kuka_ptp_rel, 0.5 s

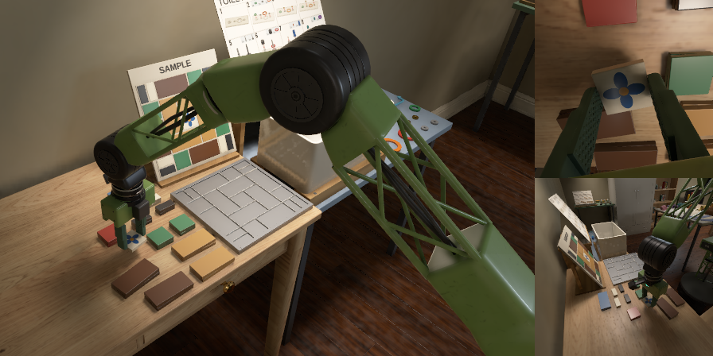R joints -12 49 84 0 47 4, 958 199 48, 0 0 -100, 15 -99 0, 45. Torso joints 533. Base. Camera 242 667 890, 48 -63 -61, -74 -66 10

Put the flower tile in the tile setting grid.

PTP_REL {A1 8.23, A2 -2.65, A3 5.71, A4 -0.27, A5 -2.93, A6 -2.80}
GRIP(35.6)
